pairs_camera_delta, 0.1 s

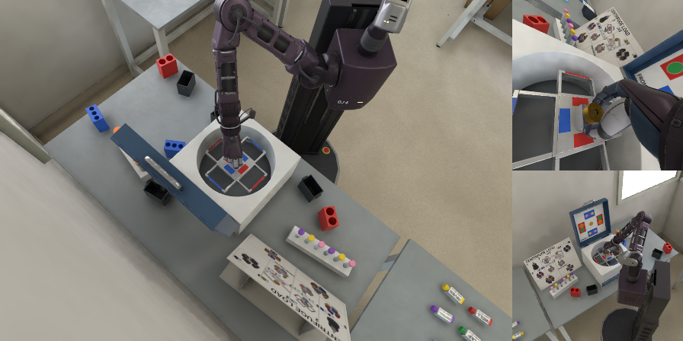R -70 -42 1100, -10 39 92, 18 91 -36, 37, tips 13 14 104, 20 64 105, 5 64 105, -8 35 54, -18 33 48. Base. Camera 1932, 10 -38 -92

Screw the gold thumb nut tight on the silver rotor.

position x=+0 y=+0 z=+0 rotation rx=+0.0 ry=+0.1 rz=+0.0 grip=-8 thumb thumb_x=+0 thumb_y=+7 thumb_z=+0 index index_x=+0 index_y=-5 index_z=+0 middle middle_x=+0 middle_y=-7 middle_z=+0 ring ring_x=+0 ring_y=-1 ring_z=+2 little little_x=+0 little_y=-1 little_z=+2 | base forward=+0 left=+0 turn_left=+0.0
